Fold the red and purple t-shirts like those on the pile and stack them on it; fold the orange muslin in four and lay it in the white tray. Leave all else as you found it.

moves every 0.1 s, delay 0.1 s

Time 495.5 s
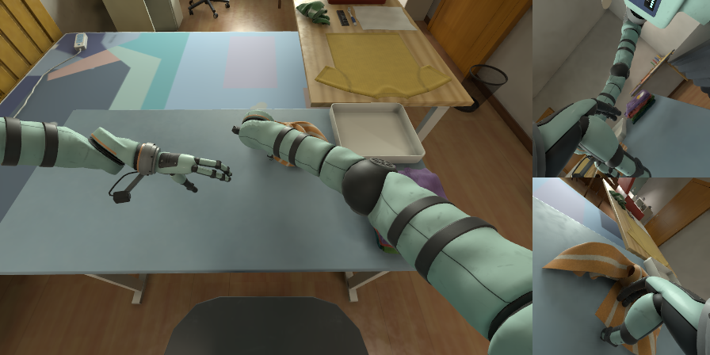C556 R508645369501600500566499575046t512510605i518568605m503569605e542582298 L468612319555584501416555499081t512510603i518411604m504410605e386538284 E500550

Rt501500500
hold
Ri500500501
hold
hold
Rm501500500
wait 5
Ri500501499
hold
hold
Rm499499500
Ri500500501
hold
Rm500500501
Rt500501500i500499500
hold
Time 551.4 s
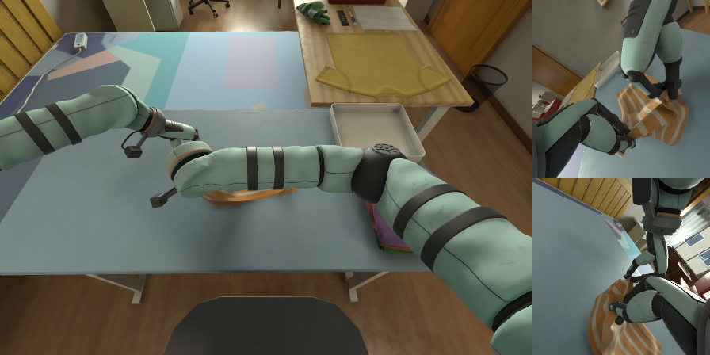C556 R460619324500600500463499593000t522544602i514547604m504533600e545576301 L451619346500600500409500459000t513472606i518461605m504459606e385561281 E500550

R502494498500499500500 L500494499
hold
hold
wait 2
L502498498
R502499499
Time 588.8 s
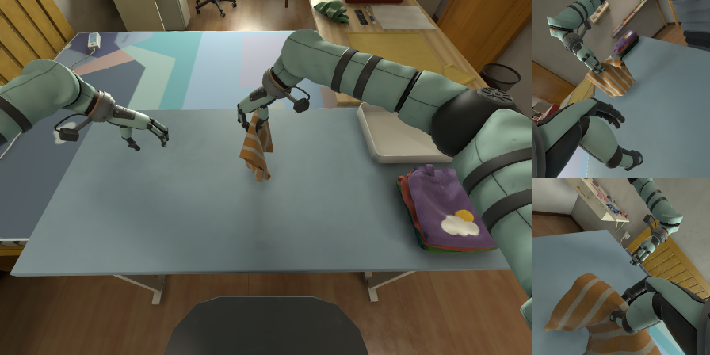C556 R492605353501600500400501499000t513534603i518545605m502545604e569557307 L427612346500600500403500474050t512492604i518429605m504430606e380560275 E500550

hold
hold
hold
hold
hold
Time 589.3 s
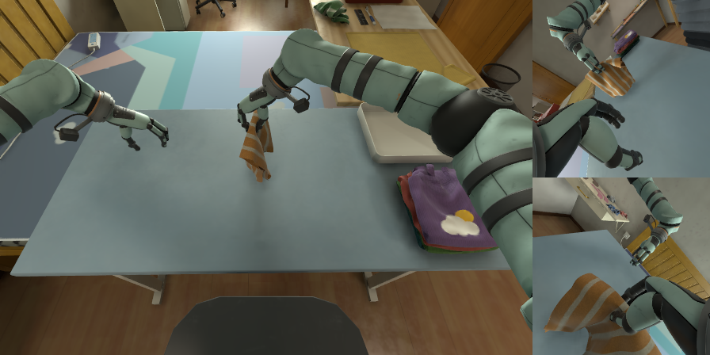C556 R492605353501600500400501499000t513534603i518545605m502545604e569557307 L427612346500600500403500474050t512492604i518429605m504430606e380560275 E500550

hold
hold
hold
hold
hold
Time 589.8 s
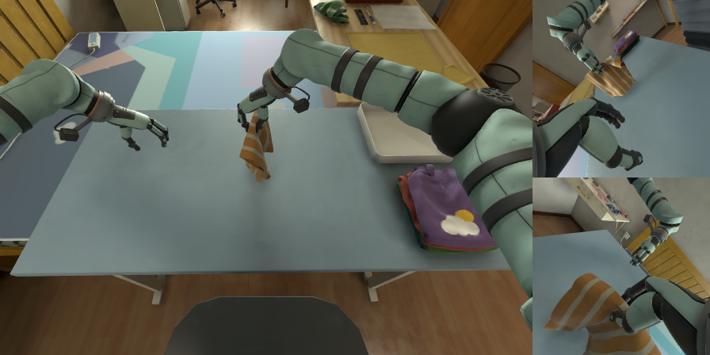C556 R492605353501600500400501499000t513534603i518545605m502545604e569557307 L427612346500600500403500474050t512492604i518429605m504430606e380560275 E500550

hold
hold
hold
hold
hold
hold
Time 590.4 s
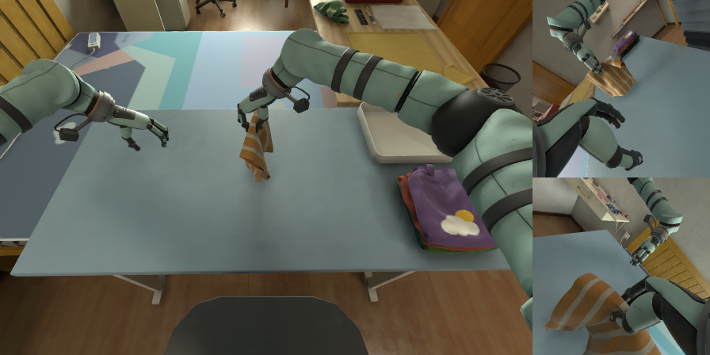C556 R492605353501600500400501499000t513534603i518545605m502545604e569557307 L427612346500600500403500474050t512492604i518429605m504430606e380560275 E500550

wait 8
B500498500
B500490500
B499477500
B499464500
B499453500
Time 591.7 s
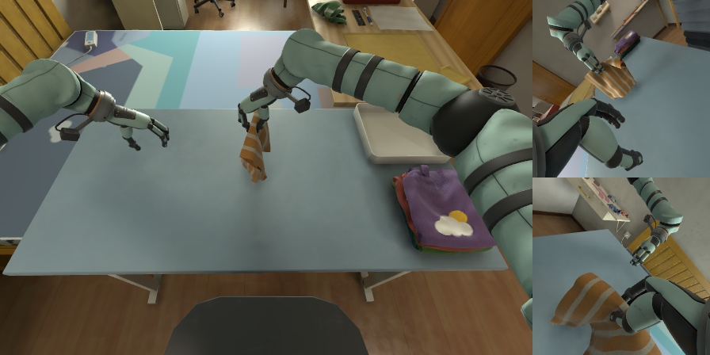C556 R493605353501600501400501499000t513534603i518545605m502545604e573557307 L429613346501600500403501474050t512492604i518429605m504430606e383560275 E500550

B499444500
B499439500
B499439500
B499442500
B499447500
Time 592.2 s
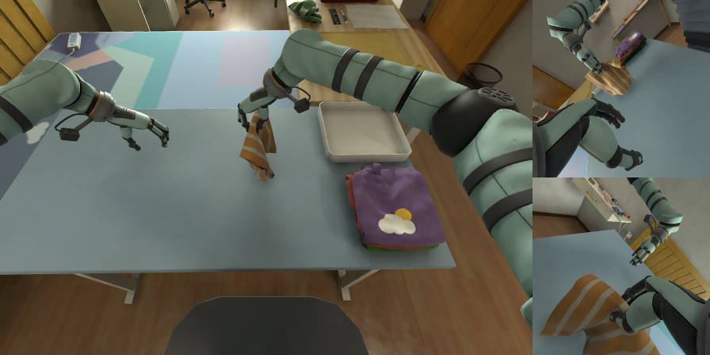C556 R491605353500600500400500499000t513534603i518545605m502545604e568557307 L427612346500600500403500474050t512492604i518429605m504430606e379560275 E500550

B499455500
B499466500
B499480500
hold
hold
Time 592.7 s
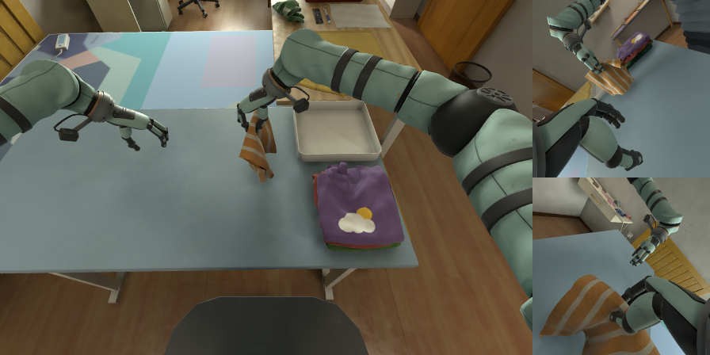C556 R490605353500600500400500499000t513534603i518545605m502545604e566557308 L426612346499600500403499474050t512492604i518429605m504430606e377560275 E500550

hold
hold
hold
hold
R502498498
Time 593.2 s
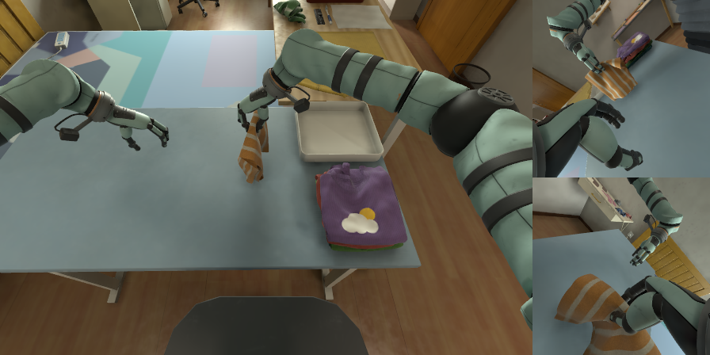C556 R492605353500600500400500499000t513534603i518545605m502545604e569557307 L427612346500600500403500474050t512492604i518429605m504430606e380560275 E500550

hold
hold
hold
hold
L502497499
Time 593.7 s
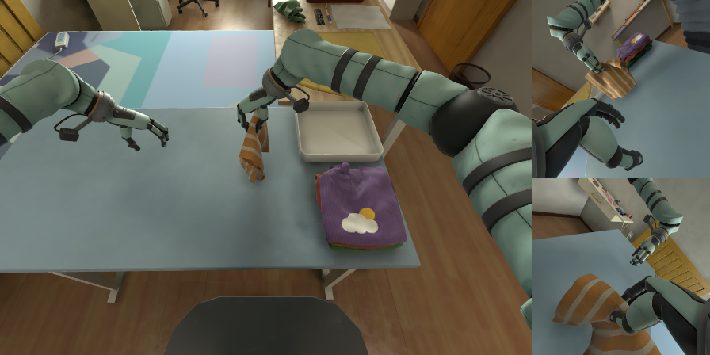C556 R492605353501600500400501499000t513534603i518545605m502545604e569557307 L427612346500600500403500474050t512492604i518429605m504430606e380560275 E500550

R502497498
Re500503502 Le500504502
Re501505504 Le498506502
Re502507505 L501498499e497507503
Re502507506 L501496499e497506503
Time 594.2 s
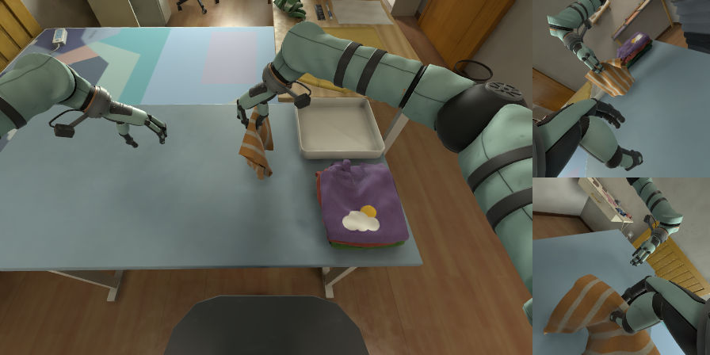C557 R492601351501600501400501499000t513534603i518545605m502545604e571555307 L427608345500600500403500474050t512492604i518429605m504430606e379558273 E500550

R501497499e503507506 Le497507503
Re503508507 Le497509503
Re503510508 Le496510503
R501497499e504511508 Le496511504
Re503511508 Le497512504
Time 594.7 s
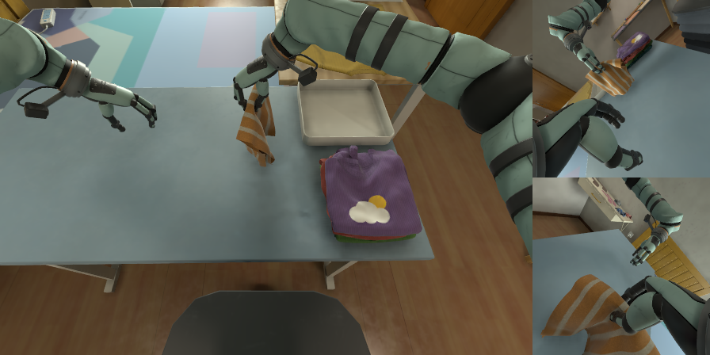C560 R492589345500600501400501499000t513534603i518545605m502545604e573547305 L427596339500600500404500474050t512492604i518429605m504430606e376550268 E500550

Re503510508 Le497511504
R501497498e503511508 Le497512504
Re503512509 Le498513505
Re502512509 Le498514505
Re502513509 Le498514505
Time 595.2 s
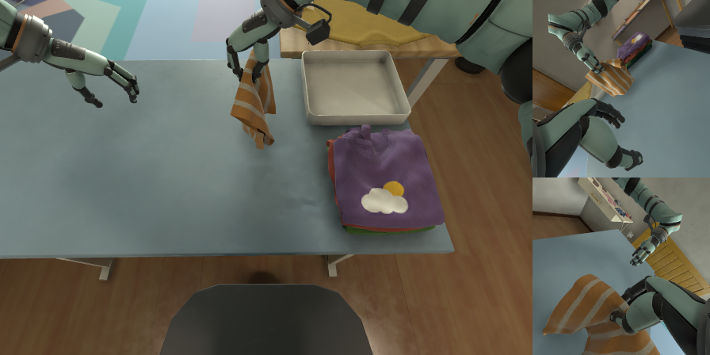C564 R492574337501600501400501498000t513534603i518545605m502545604e576538301 L427581331500600500404500474050t512492604i518429605m504430606e374542261 E500550

R501498499e501513509 Le498514505
Re501512508 L501498499e499514505
Re500510507 Le500513505
R501499498e499510506 Le500511505
Re499509506 L501499498e500510505
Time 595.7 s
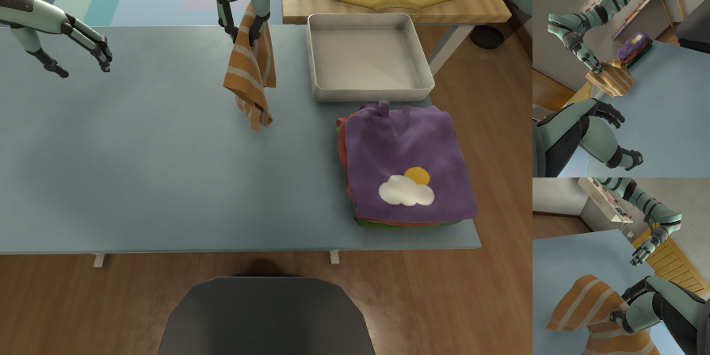C567 R492560330501600501400501498000t513534603i518545605m502545604e577530297 L427567323500600500404500474050t512492604i518429605m504430606e373534254 E500550

R501499499 L501500499e500509504
Le501507505
R501499499 L501499499
hold
hold
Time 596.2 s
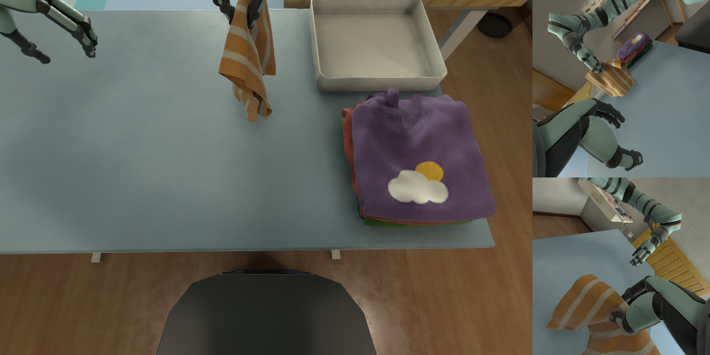C569 R492556327500600501400500498000t513534603i518545605m502545604e578527296 L427563321500600500404500474050t512492604i518429605m504430606e373531252 E500550

hold
hold
hold
hold
hold
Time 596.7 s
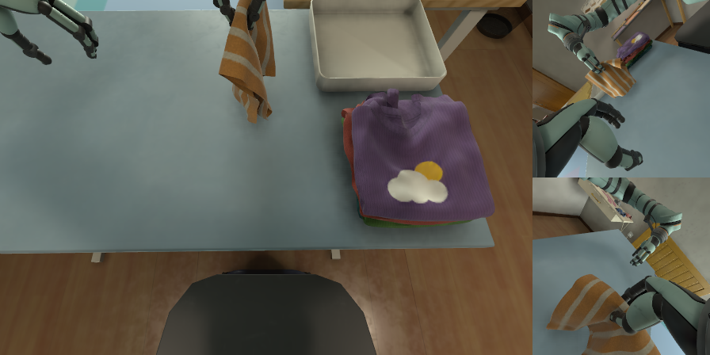C569 R492557327500600501400500498000t513534603i518545605m502545604e578527296 L427564321500600500403500474050t512492604i518429605m504430606e373532252 E500550

hold
hold
hold
hold
hold
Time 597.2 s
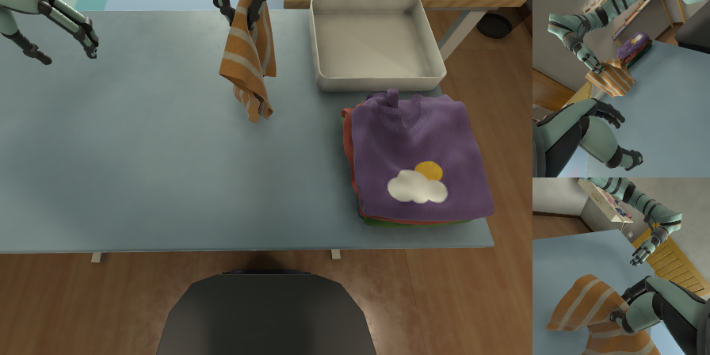C569 R492557327500600501400500498000t513534603i518545605m502545604e578527296 L427564321500600500404500474050t512492604i518429605m504430606e373532253 E500550

hold
hold
E499499
E492486
E478460
E464433
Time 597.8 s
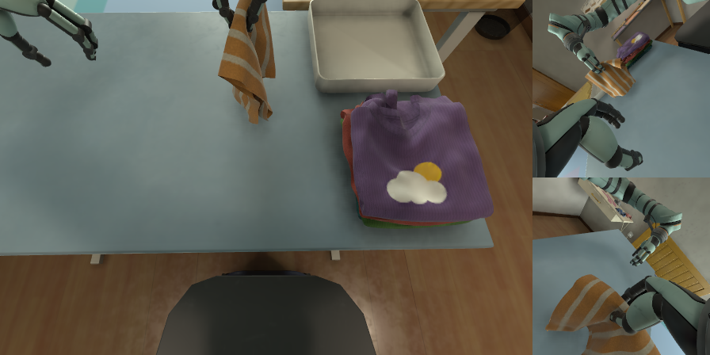C567 R490557327500600501400500497000t513534603i518545605m502545604e577528297 L426564319500600500404500472050t512492604i518429605m504430606e372532250 E499548

E457420
E461429
hold
hold
hold
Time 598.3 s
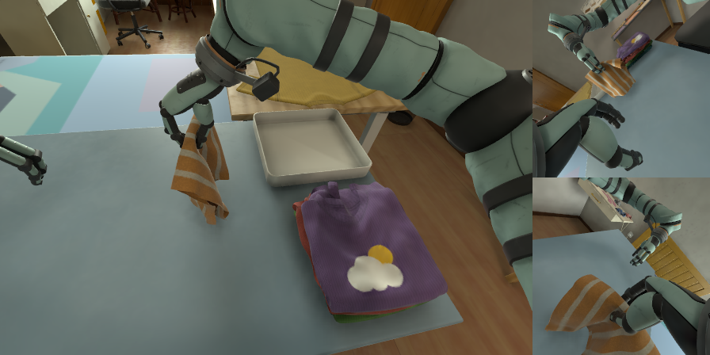C547 R473564318500600501402500480000t513534603i518545605m502545604e564534304 L412571300500600500410500456050t512492604i518429605m504430606e371539222 E488529

hold
hold
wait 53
R501498500
R502495502500502500500
R502492505500504500500
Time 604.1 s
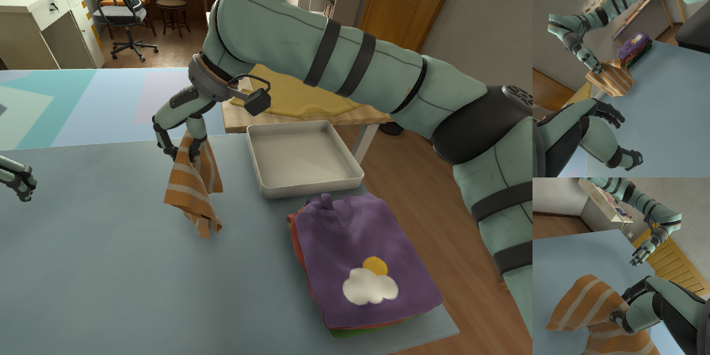C546 R473563319500600500402501480000t513534603i518545605m502545604e563534304 L411571299500600500411500455050t512492604i518429605m504430606e371539221 E488528

R503488509500506500500
R504484512500508500500
R506482515500510501500
R508482516500511501500
R509483516500511500500
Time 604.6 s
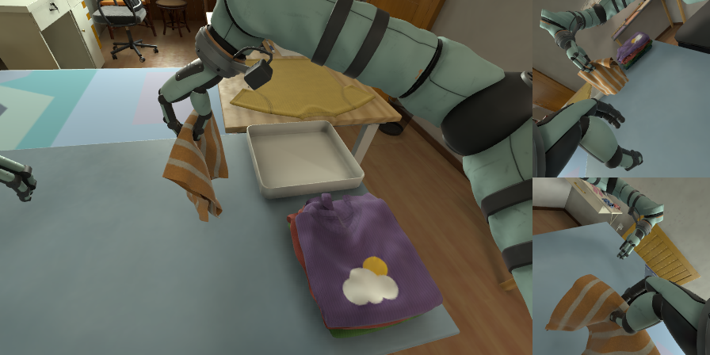C546 R475556326500600500400500496000t513534603i518545605m503545604e564530303 L411571299500600500411500455050t512492604i518429605m504430606e371539221 E488528

R510485516500512500500
R510489514501512500500
R512493513501512500500i499483491
R514495513500513501500
R515496512500513500500
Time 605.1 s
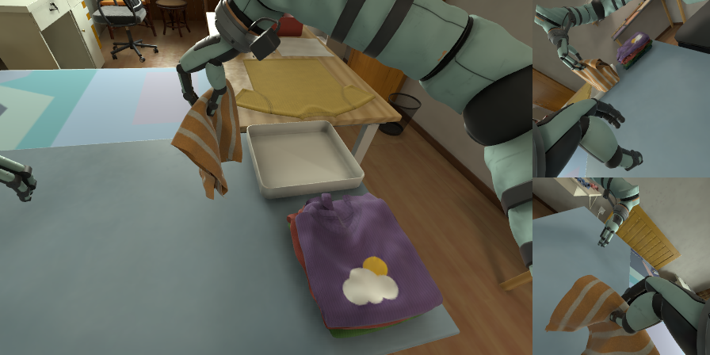C546 R480551335500600500402500519000t513534603i517545605m503544604e568526302 L411571299500600500411500455050t512492604i518429605m504430606e371539221 E488528

R517496512501513500500
R518496513501513500500
R519497513500513500500
R520497512500513500500
R521497511500513500500
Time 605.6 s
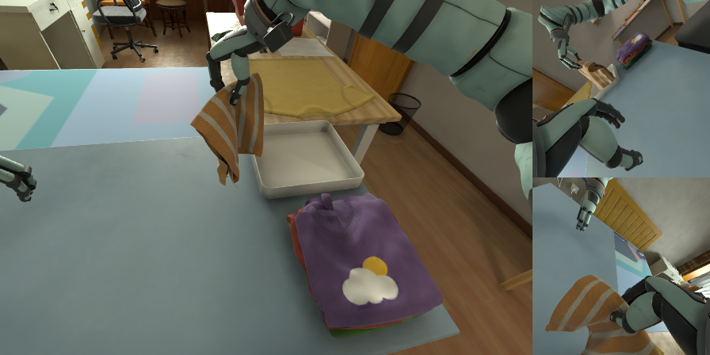C546 R490550342500600500409500543000t513534603i517545605m503544604e575524300 L411571299500600500411500455050t512492604i518429605m504430606e371539221 E488528

R522497511500514500500
R523498510500514500500
R522498509501513500500
R522498507500513500500
R522498506500513500500
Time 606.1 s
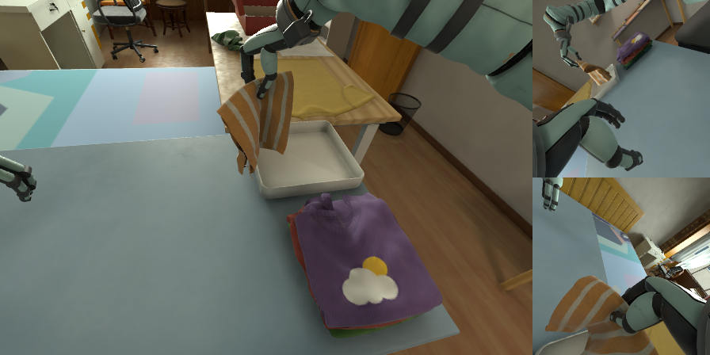C546 R501550348499600500423500564000t513534603i517545605m503544604e582522297 L411571299500600500411500455050t512492604i518429605m504430606e371539221 E488528

R522497505500513499500
R523498504500513499500
R524499504500513500500
R525499504500513500500
R526499504500513500500
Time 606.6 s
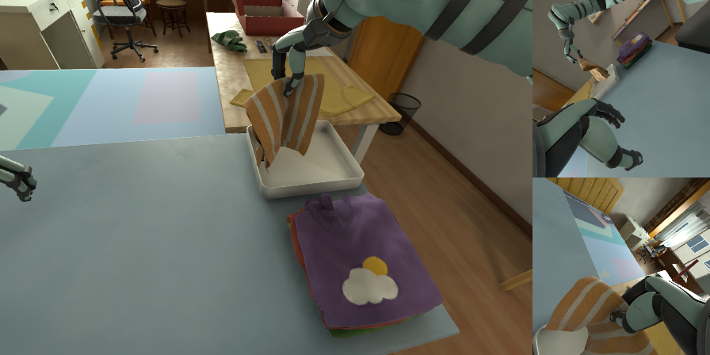C546 R514550351500600500442500581000t513534603i517545605m503544604e590520293 L411571299500600500411500455050t512492604i518429605m504430606e371539221 E488528

R526500504500513500500
R525500504500514500500
R524500503500514499500
R520500503500513499500
R516501502500512500500
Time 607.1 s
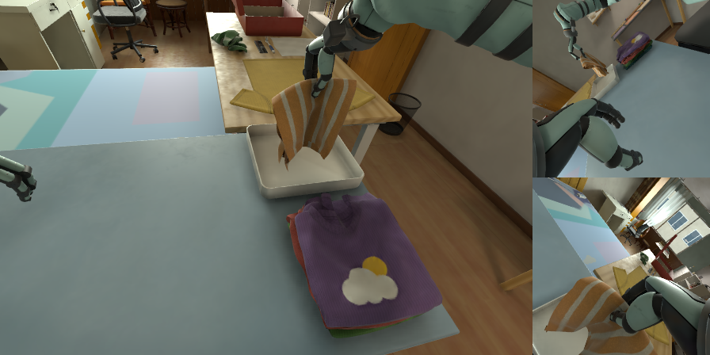C546 R526551354500600500464500593000t513534603i517545605m503544604e596519289 L411571299500600500411500455050t512492604i518429605m504430606e371539221 E488528

R512503501500511500500
R508505500500509500500e499497499
R505511499500506500500
R503517498500503500500
R502520498500502500500
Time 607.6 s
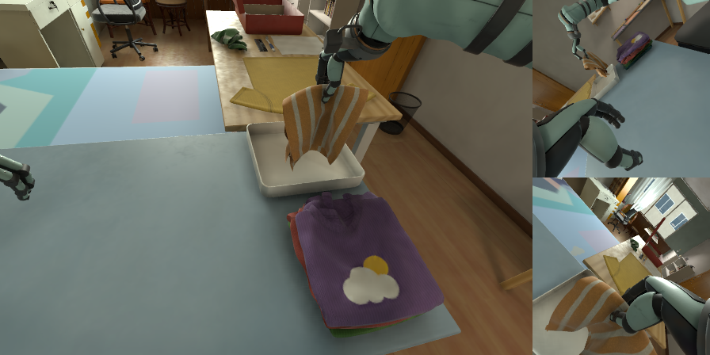C546 R531556354500600500478500598000t513534603i517545605m503544604e598518288 L411570298500600500411500455050t512492604i518429605m504430606e371539221 E488528

R502521498
R502517498500501500500
R501511498
R500504499
R501501499
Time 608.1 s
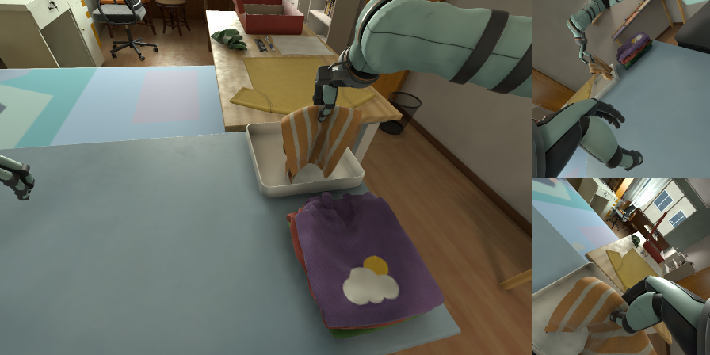C546 R531564353500600500479500598000t513534603i517545605m503544604e599521288 L411570298500600500411500455050t512492604i518429605m504430606e371539221 E488528

hold
hold
R500498499
hold
hold
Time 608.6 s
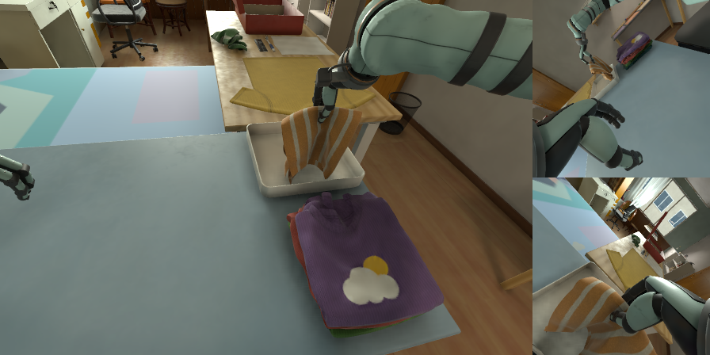C546 R531564353500600500479500598000t513534603i517545605m503544604e599521289 L411570298500600500411500455050t512492604i518429605m504430606e371539221 E488528

hold
hold
hold
hold
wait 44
R500500500
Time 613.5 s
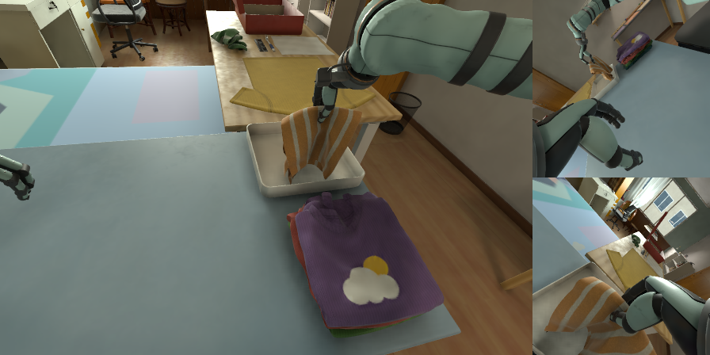C546 R531564353500600500479500598000t513534603i517545605m503544604e599521289 L411570298500600500411500455050t512492604i518429605m504430606e371539221 E488528

R500501502
R500503505499500500500
R499504507
R498506508499500499500
R499507508499501499500
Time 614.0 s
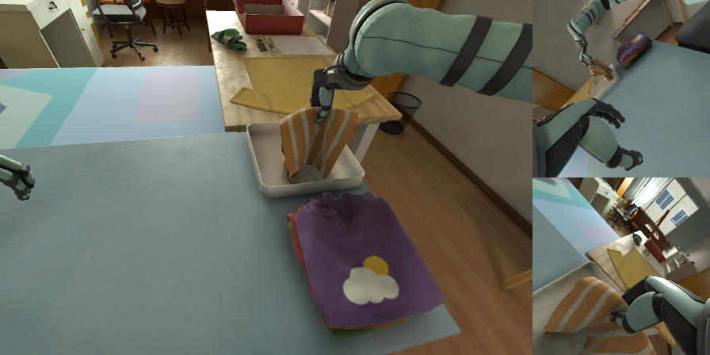C546 R530567357500600498479502598000t513534603i517545605m503544604e596523291 L411570298500600500411500455050t512492604i518429605m504430606e371539221 E488528

R499507508499501500500
R499507508499500500500
R499508508499500500500
R499508508499500500500
R499509508498500500500
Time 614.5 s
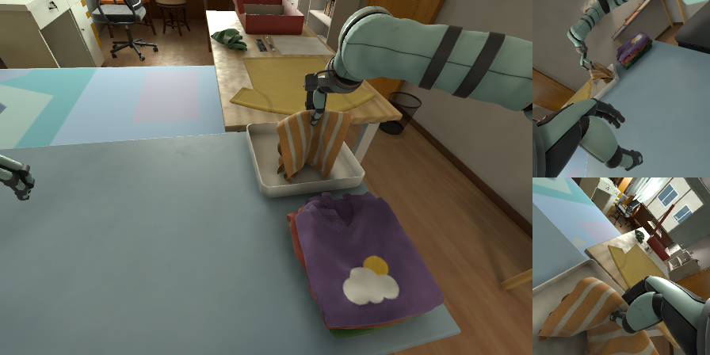C546 R529572362501600495480505598000t513534603i517545605m503544604e593525294 L411570298500600500411500455050t512492604i518429605m504430606e371539221 E488528

R498509508
R499508507499500499500
R499509507499500499500
R499509507499500500500
R499509506498500500500
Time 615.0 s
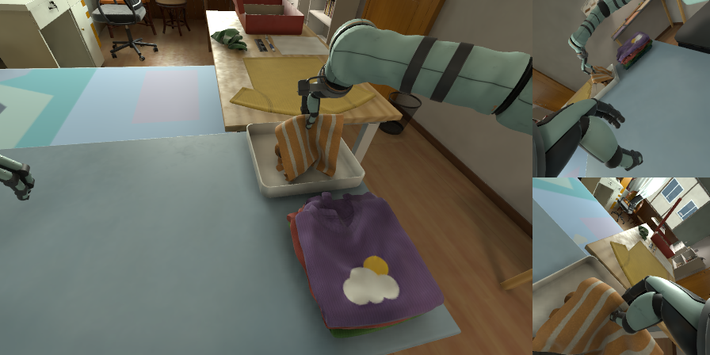C546 R528578366502600492480508598000t513534603i517545605m503544604e588529297 L411570298500600500411500455050t512492604i518429605m504430606e371539221 E488528

R500509506
R499510506499500500500
R499509505499500500500
R500507504499500500500
R500505503
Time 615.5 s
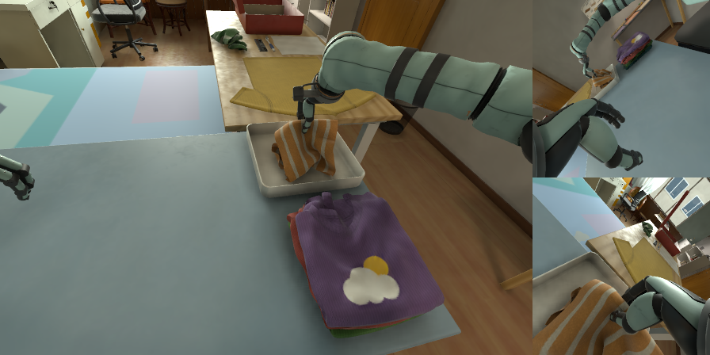C546 R528584370502599489480512597000t513534603i517545605m503544604e585532299 L411570298500600500411500455050t512492604i518429605m504430606e371539221 E488528

R500503501
R500501500500500500500
hold
hold
hold
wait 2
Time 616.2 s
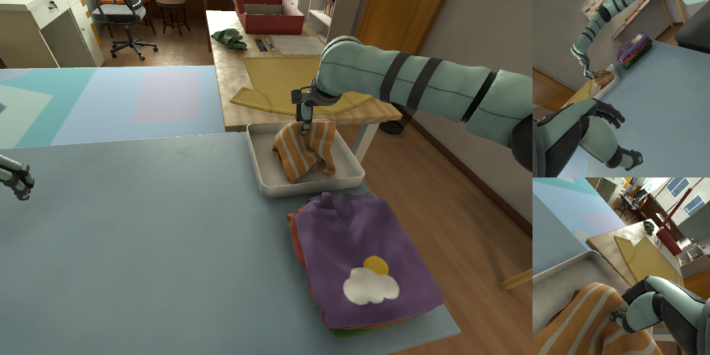C546 R527585371502599488480512597000t513534603i517545605m503544604e584533299 L411570298500600500411500455050t512492604i518429605m504430606e371539221 E488528

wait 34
R501496498
R501493497
R502489495501500500500
R502486493502500500500
R503484492502500500500
R503482491502500501500e504489496
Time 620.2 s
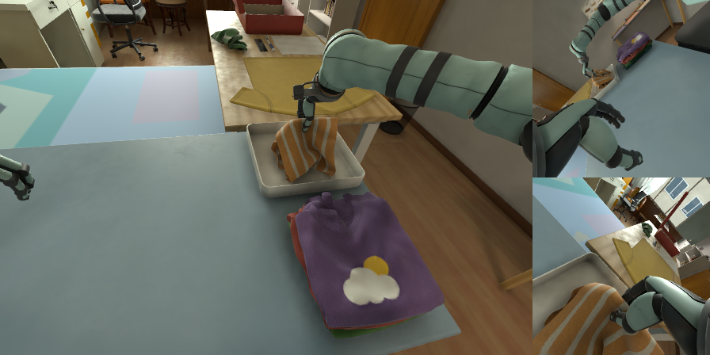C546 R528581369502600490480510597000t513534603i517545605m503544604e587530298 L411570298500600500410500455050t512492604i518429605m504430606e371539221 E488528

R502482490502500501500e505489495
R502483489502500500500
R503483489502500500500
R503483489502500501500
R503484488502500501500
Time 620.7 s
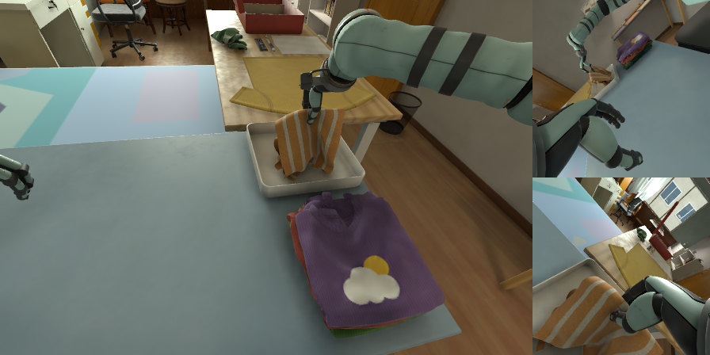C546 R529571363501600495479505598000t513534603i517545605m503544604e592524294 L411570298500600500410500455050t512492604i518429605m504430606e371538221 E488528

R503484488502500500500
R503485487502500500500
R503486486
R503487487501500500500
R503488489501500501500
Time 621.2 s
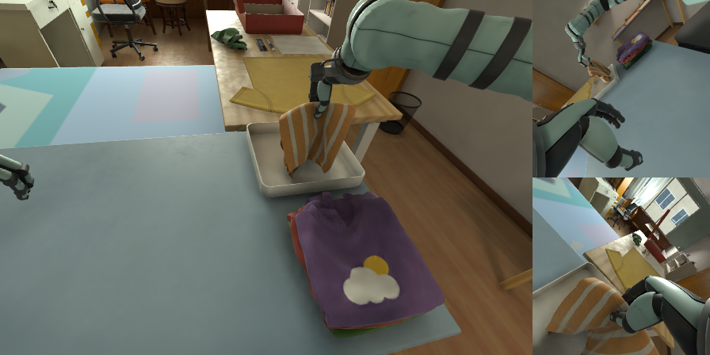C546 R530564357501600499479501598000t513534603i517545605m503544604e596521290 L411570298500600500410500455050t512492604i518429605m504430606e371538221 E488528

R502491491
R502494493501500500500
R501496496
hold
hold
